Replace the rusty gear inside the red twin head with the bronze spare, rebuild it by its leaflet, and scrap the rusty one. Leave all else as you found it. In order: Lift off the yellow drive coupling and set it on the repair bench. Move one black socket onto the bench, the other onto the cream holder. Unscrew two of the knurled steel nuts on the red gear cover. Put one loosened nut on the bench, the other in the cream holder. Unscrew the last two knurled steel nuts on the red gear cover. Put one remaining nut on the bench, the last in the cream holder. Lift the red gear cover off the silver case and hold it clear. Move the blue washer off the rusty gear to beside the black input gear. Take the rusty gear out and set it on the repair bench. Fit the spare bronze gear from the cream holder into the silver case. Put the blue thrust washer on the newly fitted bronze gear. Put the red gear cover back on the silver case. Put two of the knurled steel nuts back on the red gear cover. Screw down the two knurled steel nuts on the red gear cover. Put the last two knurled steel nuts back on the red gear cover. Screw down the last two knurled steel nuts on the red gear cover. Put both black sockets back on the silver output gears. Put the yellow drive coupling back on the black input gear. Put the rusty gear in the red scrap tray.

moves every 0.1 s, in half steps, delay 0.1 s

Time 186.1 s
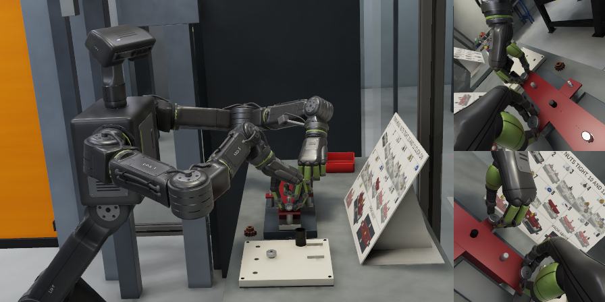C516 R535656640500600501600500494016t515531624i525562626m507562625r490541557l479541552e477618570 L552654669501600499541501591016t515469624i525437625m507439625r490459557l479459552e511622742

R499498502499524502500t499500500i501500500m500501500l500500501 L498498503503524499500t500501500i500499500m501500500r501501501l500501501
R497496501498490499500t499498500i501503500m501503500l500500501 L498500503501490498500t500503500i500498500m501498500
R497498501498456499500t500497500i500505500m501505500 L497500505501456498500t500504500i500496500m500496500
R499498502499430502500t500497500m500504500e461494458 L497500505500428500500t500503500e492522578
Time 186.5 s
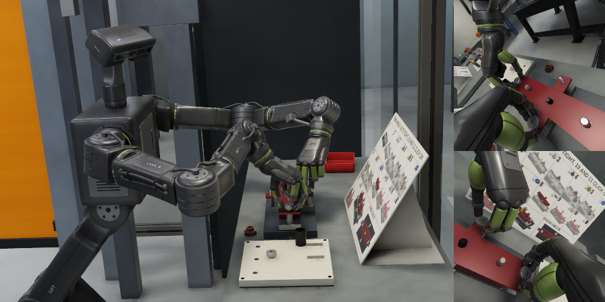C516 R535656640500600500599500486021t515528624i526564626m507564625r490541557l478541553e481618574 L552654669501600500548500588021t515472624i525435626m507437625r491459558l478460552e511620736

R498498503500410500500m500503500 L498498503498408499500t500501500
R498496503501402498500t500499500i499502500m500502500r500499502l500500502e461494465 L496498502497404498500
R499496502501406498500m500501500r500499506 L496496499496408499500
R502496501501412498500i499500500l501498503 L496498499497412501500i500499500m500499500r500500501l501500501e490506534
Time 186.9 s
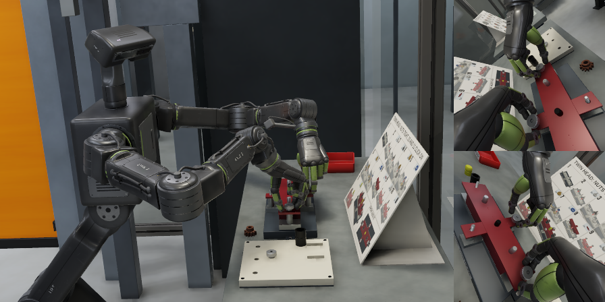C516 R535656640499600499582501557027t515526624i524568626m507568625r491540559l478541554e471617565 L552654670501600500475500597025t515473624i525432626m507434625r491459558l478460552e508623756

R502498501503414499500l501498503 L496498499498414499500t500501500i499500500r500501503l501501502e491534506
R502496501503414499500r500500502l501499503 L497496501498414499500m500498500r499499505l500501505e495546482
R499498502501410498500r500500502 L497496501497408501500r499500504
R499498502501400498500r500500502l500500502 L497496501498400499500r499501503l500500503
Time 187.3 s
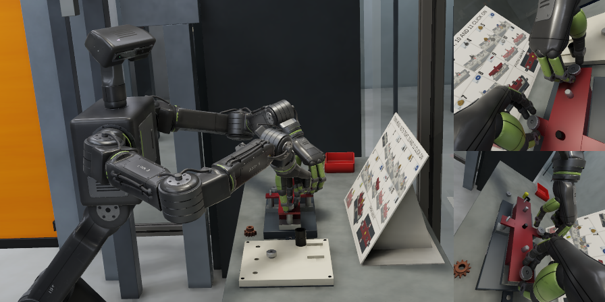C516 R535656640499600500538500592027t515526624i524568626m507568625r491540564l479539557e473618566 L552654670501600500426501567026t515474624i524432626m507433625r491459562l479461556e507629756

R498498503500404500500t500505500i500493499m499495500r500500502l500500502 L497496501498404499500t500496500i500507499m500505500r500501504l500500503
R498498503500418500500 L497496501498420499500r500500503
R498498503501444498500i500494500m500495500e535494542 L497496501500446500500i500506500m500505500
R497498501498474499500t500501500i499499500m500499500 L497496501502474501500t501500500i499500500m499500500
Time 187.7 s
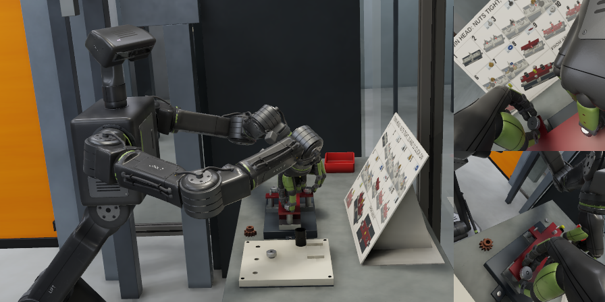C516 R535656640499600501474499596020t515529624i524564626m506564626r491540566l479539559e483620577 L552654670501600498400501509020t514472624i524437625m507437625r490460566l478461560e509630746

R497498501498508499500t500508498i499496499m500497499r500500499l500500499 L497498501503506499500t502493499i499503499m499503499r500500499l501500499
R497498501498540499500t501515495i498492497m500494497r500500497l501500497 L497498501503538499500t503485496i498506497m499506497r500500497l501500497
R498498499500568500500t501513496i499493498 L496498502502568501500t502489497i499505498m500504498
R498498499500592500500t502513496i499493497m500493497r500500497l501501497 L498500503502592501500t501492498m500502499r500500497l501500497
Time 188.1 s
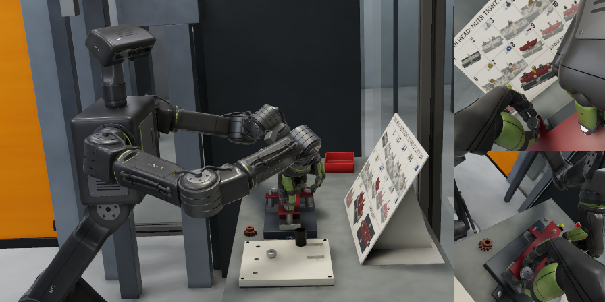C516 R535656640500600500488500599017t515531624i524563626m506563625r491540564l479539558e482620576 L551654670501600500403501523017t515470624i523437625m506439624r490460564l479461558e509630746

R497496501500600500500t502514496i499492497r500500497l500500497e452486449 L499498502500600500500t500491497i499506498m500503499r500500497l501499497
R497496501500594500500t502516495i498490497m499491497 L499498502500594500500t499489497i499508498m500504499e496488531
R497496501500588500500t502517494m499491496r499500497l500500498 L499500502500590500500t499487496i499509498m500505498r500500497l500500498e502462525
R497496501501588498500r499500497l500501498 L499500502499588502500t499486496m500506498l500500498e506460509
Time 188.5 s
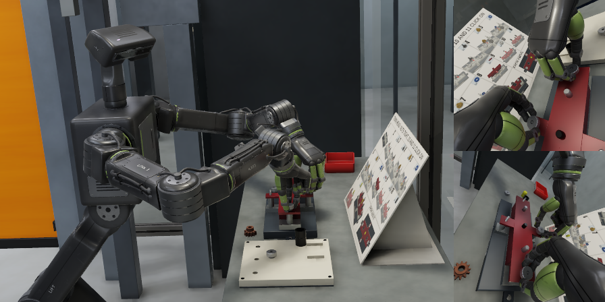C516 R535656640499600500555501583016t515531624i524563625m506563625r491540561l479539554e473618566 L552654670501600500441500581017t516470624i524437625m506438625r490460561l479460555e507629756

R497496501501588498500e500498500 L499500504499586502500t500483495i499510497m500507497r500499497l500500498
R497498501502588501500 L499500502502588501500t500484495l500499498
R499498502502594501500t502516495r500501498l500501499 L499500502502594501500
R499496502500594500500 L499500502502592501500r499499499l500499499
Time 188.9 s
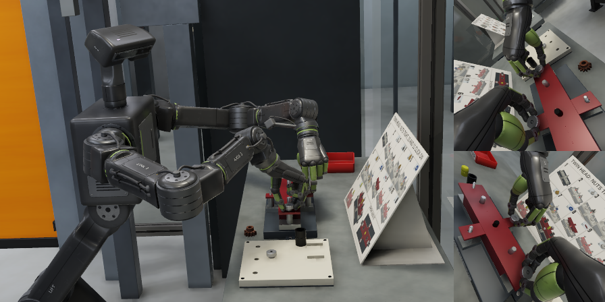C516 R535656640499600501595501531016t515532624i524563626m506563625r490540558l479540553e472616565 L552654670501600500504500600016t516469624i524437625m506438624r490459558l479460552e509623752

R499496502500582500500 L499498502500580500500
R499496502499560502500t501510497i499494498m500495498 L498498503500560500500t499491497i499506498m500504498r500499499
R497496501497530501500t500502500i500499500m500499500r500500501e520492520 L498498503500532500500t500498500i500501500m500501500r501500500
R497498501498500499500t500499500i500502500m500502500 L498498503501500498500t500502500i500498500m500499500
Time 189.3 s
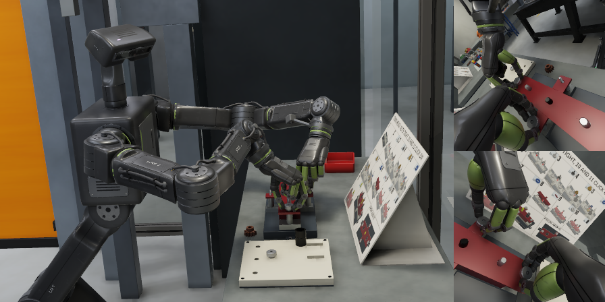C516 R535656640500600501598501478017t516531624i524563625m506562625r490541557l478541552e481617574 L552654669501600499554501584016t516469624i525437625m506438624r490459557l478459552e511620736

R497498501500468500500t500497500i500504500m500504500 L498500503501466498500t500504500i500497500m500497500r500501501
R499498502499438502500i500504500m500504500 L498500503500438500500
R499498502500414500500 L498498503500416500500t500501500e487520582
R499498502500402500500r500500502l500499502e457492460 L496498502498404499500
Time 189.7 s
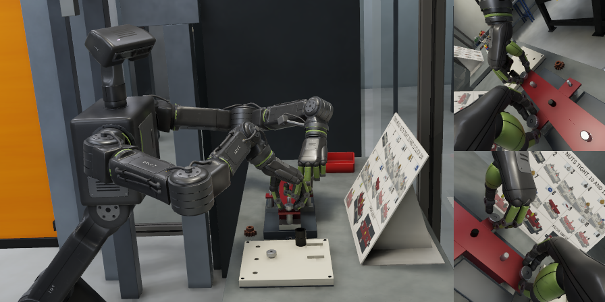C516 R535656640499600500600501509024t516528624i524567626m506566625r490541558l478541552e478616570 L552654670501600500525499597023t516473624i525433626m506435625r491459557l479459552e511622743

R497496501501404498500t500499500m500501500l500499503 L496498499497406498500
R499496502504410498500i499500500r500501504 L496498499496410499500
R500498500503412499500r500500504l501498503 L496498499497414501500i500499500m500499500r500500501l500501501e492522516
R502498501501414498500t500499500l501498503 L497496501497414501500t500501500i499499500m500498500r500500504e493548488
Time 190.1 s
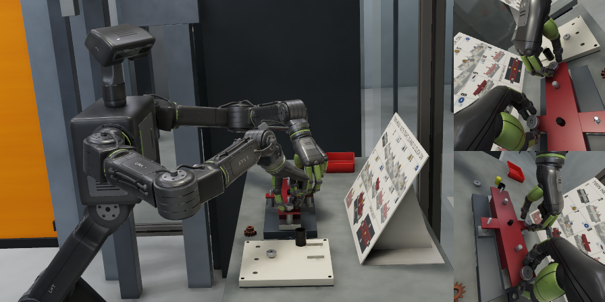C516 R535656640499600500570501571026t515527624i524568626m506567625r490541561l478540555e471615564 L552654670501600500457501590023t516472624i525433625m506435625r490460558l479459552e508623757

R501498503501410498500r500500502l501499503 L497496501497410501500r500501504l500501505
R499496502501404498500r500500502 L499496502498404499500t499502501r500500506
R498498503500402500500t500504500i500494499m501496500r500500503l500501502 L497496501500402500500t499497501i500506500m501504501r499500505l501501506
R498498503500416500500l500501502e549498553 L497496501500414500500m501504501
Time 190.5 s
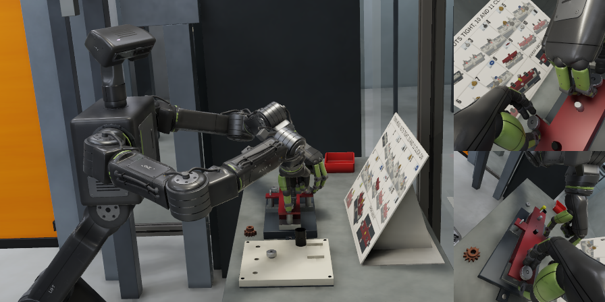C516 R535656640499600500498500600025t515527624i523566625m506567625r490541565l479538558e480619573 L552654670501600499406501533024t515473625i524433626m506434625r490460564l479461557e508629750

R498498503501436498500i500495500m500496500 L497496501500436500500t500494500i500506500m500504501r500500502
R499498502501464498500t500501500i500501500m499500500 L497498501500464500500t501497499i500501499m500501499
Rt500506498i499497499m500497499r500500499l500500499 L497498501t502489497i499504498m500503498r500500499l500499499
Rt501514496i499493498m500494498r500500497l500500497 Lt503483495i498508498m500506497r500500497l500500498
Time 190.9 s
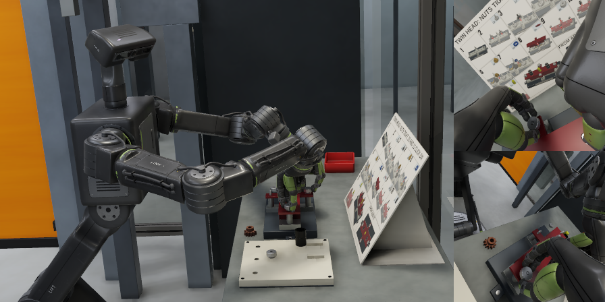C516 R535656640500600501468499595020t516529624i524565626m506564625r490541566l479539560e484619579 L551654670501600499400501503019t514472625i524437625m506437625r490460566l479461559e509629744

Rt501518494i499490497m500491496l501500497 Lt503478493i498510497m499508497l501500497
Rt501511497i499493498m500495498r500500497 Lr500500497l501500497
Rt501512497i499493498m500494498r500500497l501501498 Lt503485496i499507498m500505499r500500497
Rl501500498 Lt503483495i499508497m500505498r500500497l500500498
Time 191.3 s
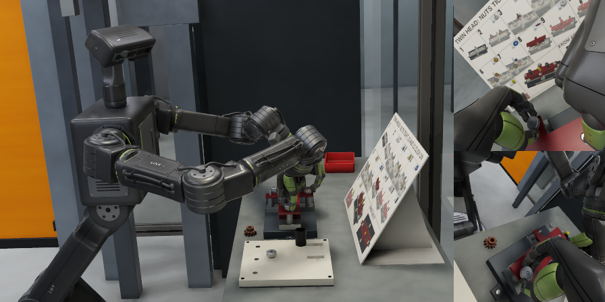C516 R535656640500600501468499595017t515531624i524563625m506563625r490541563l479539557e485619579 L551654670501600499400501503016t514470624i524438625m506439624r490460563l479461556e509629743

R498498503r500500497l500500498 Lt503481494i498509497m500506497r500500497l500500498
Rr500500497l500500498 Lt503485496i498507498m500505498r500500497l500499498
Ll500499498
Rr500501497l500501498 Li499507498r500499498l500499498
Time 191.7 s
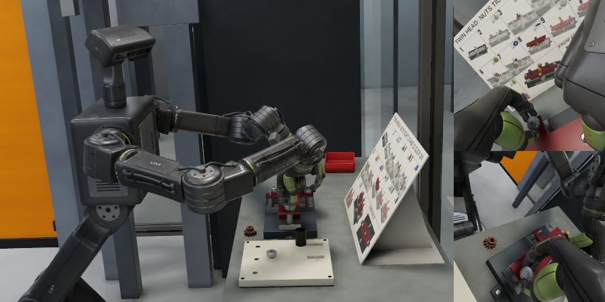C516 R535656640500600501469499595017t515531624i524563625m507563625r490540559l479540553e485619579 L551654670501600499400501503017t514470625i524438625m506439625r490460559l479460553e509629743

hold
R499498502497516501500 L499498502500516500500
R499498502499544502500r499501499l500501499 L499498502500544500500r499499499l500499499
R497498501500570500500 L498498503502570501500t502484495
R497498501500590500500 L499500502503590499500t502482494i498509497m500505497r500499499l500499499
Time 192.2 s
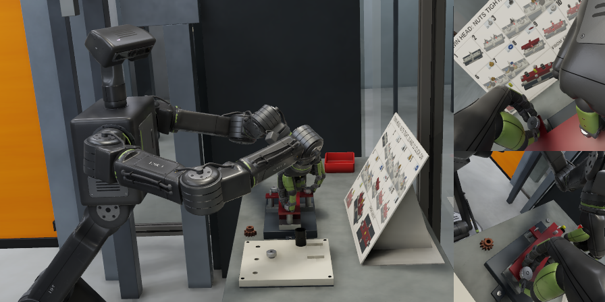C516 R535656640499600500484500599017t515531624i524563625m507563625r490542557l479541552e482619576 L551654670501600499402501519016t515470625i524438625m506439625r490459557l478459552e509630747

R497498501500596500500e450480448 L499500502500596500500t502479493i498511496m500507497r500499499
R497498501500592500500t502515496r500501499 L498500503500592500500e495492530
R497498501500588500500t502517495i498492498m499493497 L499500502500588500500t501480493r500498499
R497498501500586500500t503518494i498491497m499492497e488496490 L499500502500586500500
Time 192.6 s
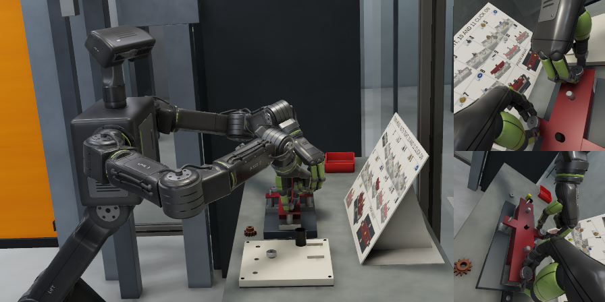C516 R535656640499600499557501582017t515531624i524563625m507563625r490542556l478541551e471614565 L552654670501600500442501582016t515469624i524437625m506439624r490458556l478458551e507628756

R497498501502586501500 L499500502500586500500
R499498502502590501500i499490497 L499500502502590501500
R499498502500594500500 L499500502502594501500
R499498502500592500500 L499500502502592501500
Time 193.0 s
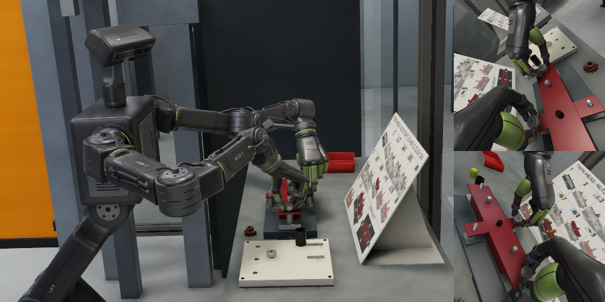C516 R535656640499600500592501538016t516532624i524563625m506563625r490543556l478541551e472614565 L552654670502600500496500600016t515469624i524437625m507438624r490457556l478458551e509627751

R499498502500580500500 L498500503502580501500e513464422
R499498502497560501500t501510497i499494498m500495498 L498498503500560500500t500488497i499507498m500505498
R499498502497532501500t500502500i500499500m500499500 L498498503501532498500t500498500i500501500m500501500
R499498502499502502500t500499500i500502500m500502500 L498498503501500498500t500502500i500498500m500499500
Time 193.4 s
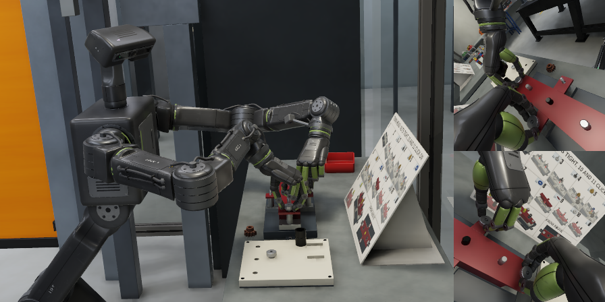C516 R535656640500600500598500478017t516531624i524563625m506562625r490543556l478541551e482614575 L552654669501600499555501583016t515469624i524437625m507438625r490457556l478458551e511620734

R499498502500468500500t500497500i500504500m500504500 L498500503501466498500t500504500i500496500m500497500
R499498502500438500500i500504500m500504500 L498500503500436500500i500496500m500496500e493522569
R498498503500414500500 L498500503498414499500
R497498501500404500500e457488460 L496498502498404499500i500499500
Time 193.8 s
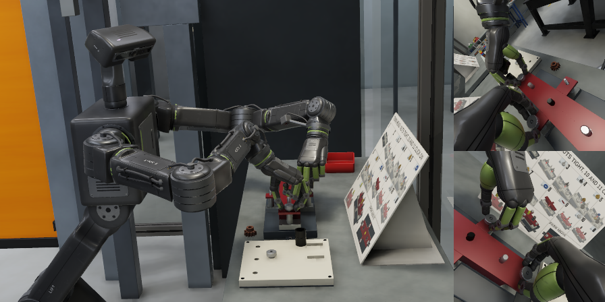C516 R535656640499600500600501500023t516528624i525566625m506566625r490543556l478541551e478614570 L552654670501600500534499594023t515472624i524433625m507435625r490457556l478458551e511623742

R497498501501406498500r500500503l500499502 L494498501497408501500t501501500r500501502l500501501
R500494500502412497500t499499500i499500500m500501500r500499504l501498505 L494496501496414499500r500502506l501502505e488512540
R502496501501416498500r500498507l500499504 L496496499497416498500t500501500i499500500m500499500r500502504l500501504e488536511
R502498501501416498500 L498496499498414499500r500503504l501501506e492546487
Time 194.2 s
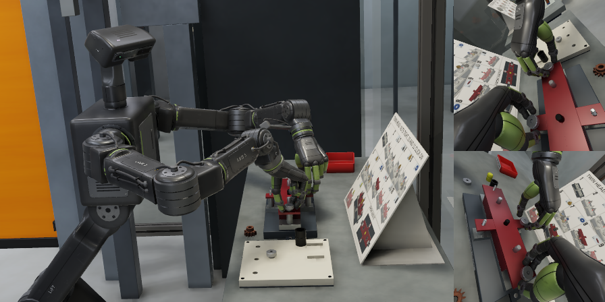C516 R535656640499600499576501565025t516527624i524567625m506567625r490542559l478540553e471613564 L552654670501600500466500594026t515474624i524432626m507433625r490458558l478460552e507626756

R499500502502412501500r500501503l500500502e525526524 L499498502497412501500r500502504
R499498502500406500500r500500502 L497498501498406499500l501501504
R498496503501402498500t500505500i500495500m500496500r500499503l501499504 L497496501500402500500t500495500i500505500m500504500r500499504
R498498503501412498500 L497496501500412500500
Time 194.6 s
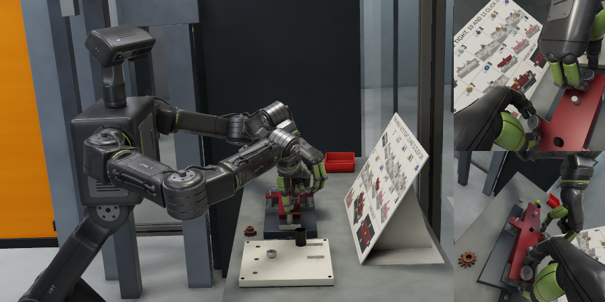C516 R535656640499600500520500598026t515526624i524567625m506568625r490541564l478540557e476617569 L552654670501600499415501552027t515474624i523432626m507432625r490461564l479461558e507632752

R498498503500432500500i500495500m500496500 L497496501500432500500t500495500i500506500m500505500
R498498503500460500500t500499500i500499500m500496500 L497496501500460500500t501500500i500505500m500505500
R499498502498488499500t500501500i500499500m501500500 L497498501500488500500t501496499i500502499m500501500
R499498502498524499500t500509498i499496499m500498499r500500499l500500499 L496498502502524501500t502487496i499505498m499503498r500500498l500500499
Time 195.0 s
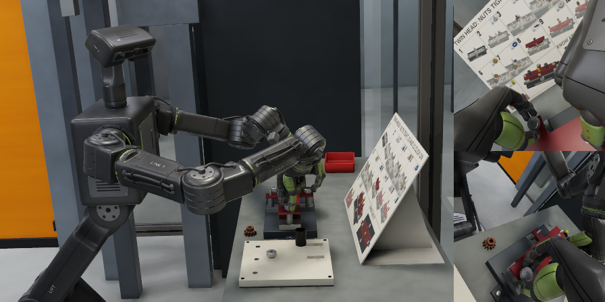C516 R535656640499600501469499595020t516529625i524563626m506563625r490540566l479539560e485619579 L551654670501600499400501504019t514472625i524437626m507437625r490460566l479461559e508633742

R497498501498554499500t501516495i499492497m500494497r500500497l501500497 L496498502502554501500t502480494i499508497m499506497r500500497l500500497
R497498501500580500500t502520493i498489496m499491496e456496450 L499498502502580501500t502479493i498510497m499507497
R497498501500594500500t502516495i499491497m500493497r500500497l501501497 L499500502502596501500i498511497m500507497r500500497l501500497
R497496501500596500500t502517494i498491497m500492497r500500497l501500497 L499500502500596500500r500500497l501499497
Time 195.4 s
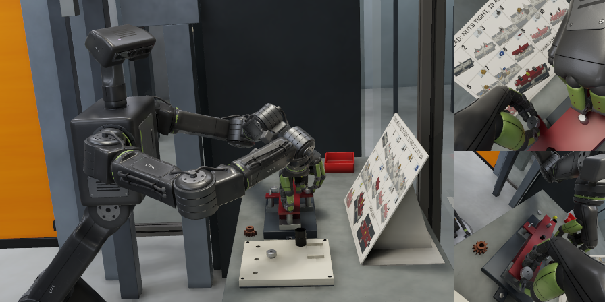C516 R535656640499600500505500600017t515531624i524563625m506563625r490540564l479539557e479619572 L551654670501600500408501538016t515469624i524437625m506438624r491460563l479461557e507633749

R499496502500590500500t503518494i498490497r500500497e465478465 L499500502500590500500t501481494m500507497
R497496501503586499500r500500497l500500498 L499500502500588500500i498511496r499500497l500500498e503484509
R497496501502586501500r500500497l500500498e491500492 L499500502500588500500l500500498
R497498501500588500500e510524511 L501500503500588500500r500499497
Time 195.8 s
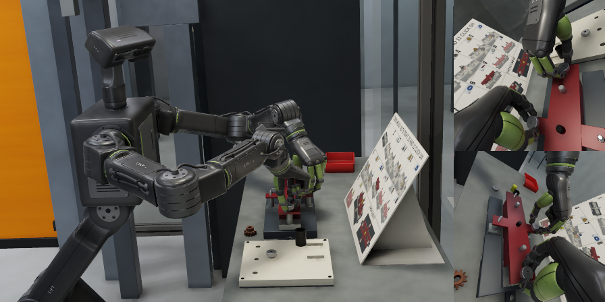C516 R535656640500600500567500574016t515531624i524563625m506563625r490540560l479539554e471614564 L551654670501600500454500589016t515469624i524437626m506438624r490460560l479460554e507631755

R496498502500594500500r500501498l500501498 L501500503502592501500
R498498503499600502500 L501500503502598501500t501481494r500499498l500499499
R499498502499590502500 L499500502501590503500
R499498502500574500500t502515495i498491497m499493497r500501499l500501499 L499498502500574500500t500484495i499510497m500506498
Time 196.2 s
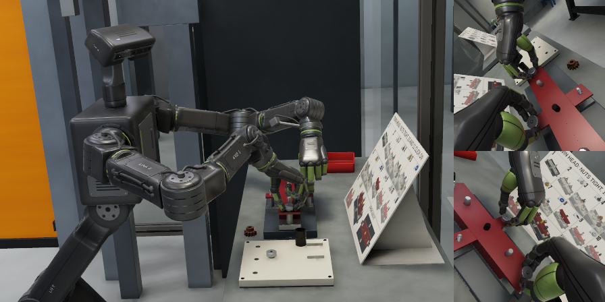C516 R535656640500600501599500513016t515532624i524563625m506563625r490540558l479540552e476617569 L552654670502600500521500598016t515468624i523437625m506438624r490459557l479460552e510626745

R497496501499546502500t501506498i499496499m500497499 L498498503500546500500t500493498i500504499m500503499
Rt500499500i500501500m500501500r500499500l500499500 L498500503502518501500t500501500i500499500m500499500r500500501l500501501
R499498502497484501500t500498500i500503500m501503500r500499501l500499501 L498500503502484501500t500503500i499497500m500497500e499502516
R497498501498452499500t500497500i500504500m500504500 L496500502501452498500t500504500i499496500m500496500
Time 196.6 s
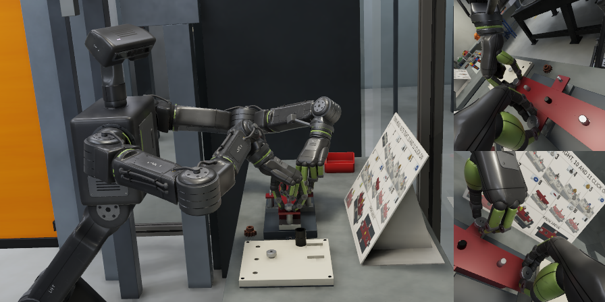C516 R535656640500600501597501478018t516530624i524564626m506563625r490541557l478541551e481618575 L552654670501600499555500584018t516469624i524435626m506437625r490459557l478460552e511622734

R497498501500426500500e457496455 L496500502498426499500
R497498501500408500500 L496498502498408499500m500499500
R499498502500404500500r500500502l501500502e464490467 L496496502497404501500t500502500r500500502l501500502
R499496502501408498500t500499500m500501500l500500503 L494496501497410501500m500499500r500500504
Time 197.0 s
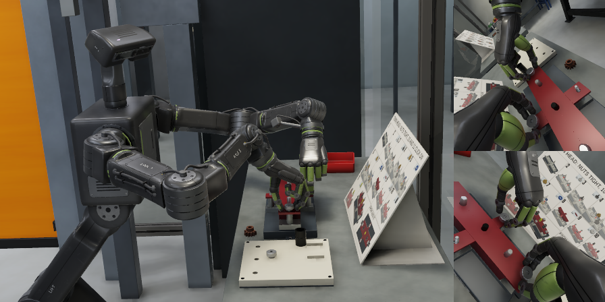C516 R535656640499600500596501528025t516527624i524567626m506567625r491540558l478540552e474617567 L552654670502600500506499600025t515473624i523432626m506433625r490459558l478460553e509627748

R500496500501412498500r500501505l500499503 L494498501497414501500r500501503l500500504e487526523
R500498500503414499500r500500504l500500502 L497498501497414501500r500500502e491540496
R502498501503412499500r500499503l500500502 L500496500498412499500r500500502l500500503
R501498503500408500500r499500502 L499496502500408500500r500500502
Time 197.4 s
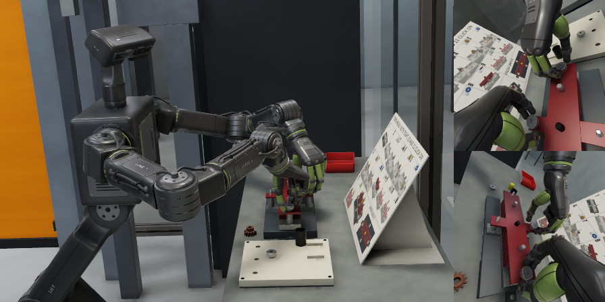C516 R535656640499600500557501582026t515527624i524568626m506568625r491540563l478539556e472617565 L551654670501600499443501582027t515474624i523432626m506433625r490459562l478460556e506633755

R498500503498402499500i500498500r499500503l501499504 L497496501500402500500t500499500i501502499r500501504l501501503
R498500503501408498500t500504501i500494500m500496501 L497498501498408499500t500496500i501506499m501504500e512490448
R498498503501424498500 L497498501498422499500i500505500l500500501
R498496503500448500500t500504500i500494500m500495500 L497496501500448500500t500496500
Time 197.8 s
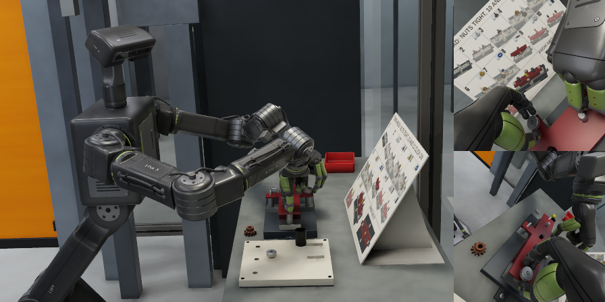C516 R535656640499600501484499599022t516528625i524564626m506566626r490540566l479539560e483620577 L551654670501600499402502519022t515472624i524435625m506434625r490460566l479461560e508633745

R499496502500476500500i500498499m500499499 L497496501502476501500t500501500i500504500m500504500
R499498502498512499500t500509497i499496498m500496498r500500498l500501499 L498498503502510501500i500499500m500504501
R497498501498544499500t501515495i498493497m500494497r500500497l500500497e478494469 L498498503502544501500t500495499i500502499m500501500
R497496501498572499500t501519494i498490497m500492497l501500497 L496500502502572501500t501487497i499506498m499503498r500499498l500500498
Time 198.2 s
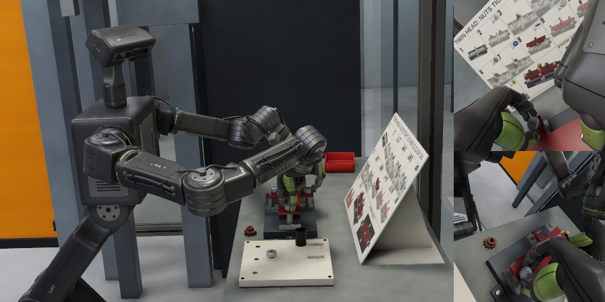C516 R535656640499600501472499596019t516529625i524563625m506563625r490540566l479539560e484620578 L552654670501600499400501507020t515473624i524437626m507438625r490460566l479461560e508632743

R497496501500592500500r500500497l501500497 L496500502502594501500t502481494i499509497m499506496r500500497l501500497e490496556
R497496501502598501500m499492497r500500497l501501497 L497500501500598500500t501485496
R497496501502594501500t502519494i498489497m499491497 L497498501500592500500t502485495i498511497r500500497l501499497
R497496501500588500500r500500497l500500498 L497498501500588500500t502483495i498512497m500507498r500500497e501488513
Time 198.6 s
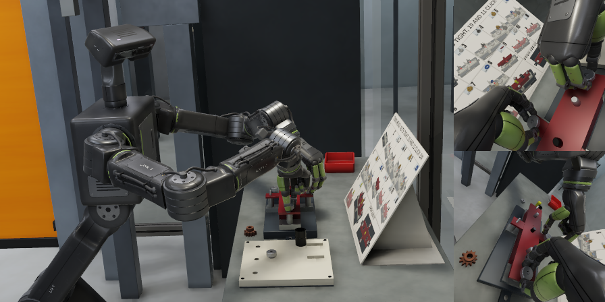C516 R535656640499600500535500594016t515531624i524563625m506563625r490540562l479539556e474617567 L552654670501600500424500565016t515469624i524436625m506439624r490460563l479461557e507632754

R497496501500586500500l500500498e491494492 L499500502500586500500l500500498
R497496501500586500500r500501497l500500498 L499500502500586500500m500507497r500500497l500500498
R497498501500590500500 L497500501502590501500l500500498
R497498501500594500500t503518494m500491496r500501498l500501498 L496500502502594501500
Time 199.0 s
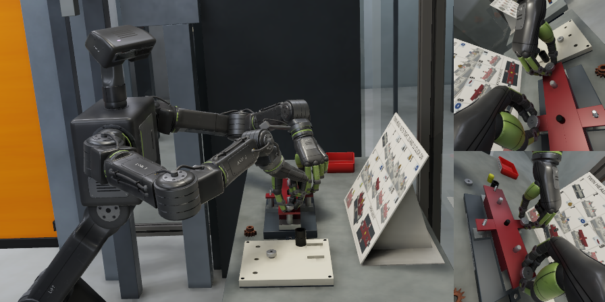C516 R535656640499600500585500553016t515532624i524563626m506563625r490540559l479540553e471616565 L552654670501600500480501598016t515469624i524437626m506439625r491460560l479460554e508629753

R497498501500592500500 L496500502502592501500r499499498l500499498e516466424
R497498501500580500500 L498500503501580498500
R497496501500558500500t501518494r500501499l500501499 L498498503501558498500
R497496501499528502500t501516495i498490497m500493497 L495498504500528500500t502486495i498510496m500505498r500499499l500499499
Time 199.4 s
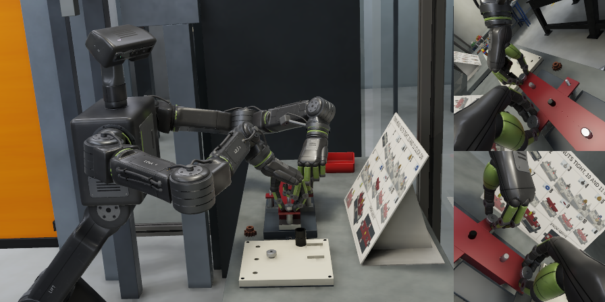C516 R535656640500600501599500490016t516531624i524563626m506562625r490541557l478541551e479615572 L552654669501600499544500590016t514469624i524437626m506439624r490459558l479459552e511623738

Rt500512496i499492497m500495498r500501499 Lt503484495i498511496
Rt500515496i499491497m500494498r500502499 Lt503483494i498511496m500506498r500499499
Rt501517494i498490496m499493497 Lr500499499
Rt501518494 L496498502500500500500
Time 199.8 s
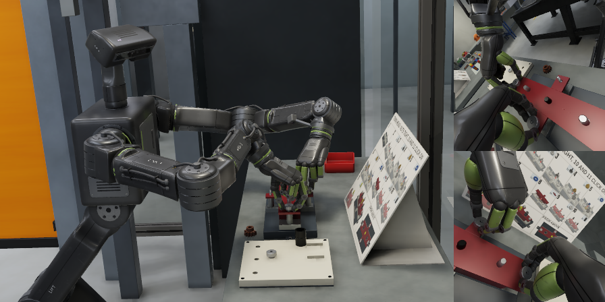C516 R535656640500600500597500477016t516531624i524562625m506562625r490543556l478542550e482615575 L552654669500600499555501583016t514469624i524437625m506439625r490458556l478458551e511622734

hold
R497496501500500500500i498489497
hold
Rt500512497i499493498m500495498 Lt503489497i498508498m500504499
R497496501500500500500t500503499i500498499m500499499 L498498503501500498500t501497500i500502500m500501500
